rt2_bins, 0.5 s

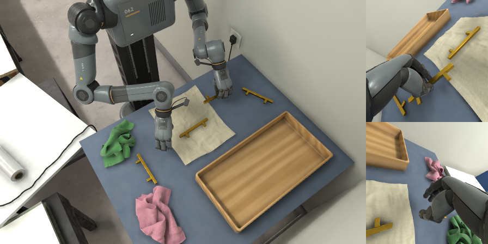R 507 -149 881, 1 2 -100, 79 -62 0, 33, tips 17 22 123, 26 72 125, 6 72 125, -15 72 121. L 421 180 864, 0 0 -100, -99 16 0, 6, tips 17 -32 124, 24 -55 125, 6 -54 124, -13 -52 120. Base. Camera 984 -365 1938, -43 26 -87, 54 84 -1

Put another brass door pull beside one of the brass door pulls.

0 139 83 127 127 129 72 166 128 128 128 128 128 128 128 128 128 128 128 128 151 95 128 127 128 131 255 127 128 128 128 128 128 128 128 128 128 128 128 128 128 128
